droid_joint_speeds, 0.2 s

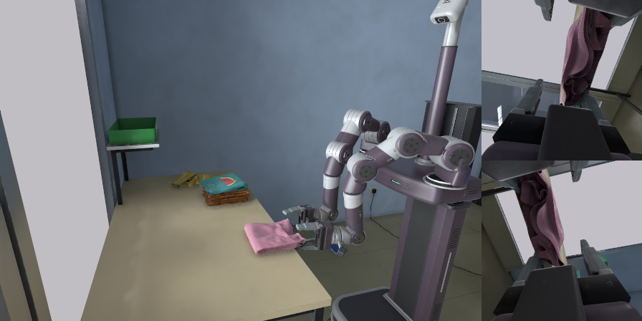R joints -19 66 61 53 11 -92 -89, 545 -62 32, 99 15 2, -2 -1 100, 72. L joints -21 77 37 74 13 -100 -88, 545 59 33, 99 -14 3, 3 0 -100, 72. Torso joints 739. Base. Camera 1009 935 639, -25 -92 -30, -97 26 0

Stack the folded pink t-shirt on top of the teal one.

[0.02, 0.00, -0.03, -0.02, -0.02, 0.04, -0.01, 0.24, 0.02, 0.00, -0.02, -0.02, -0.02, 0.04, -0.01, 0.24, 0.000, 0.000, 0.000, 0.00]
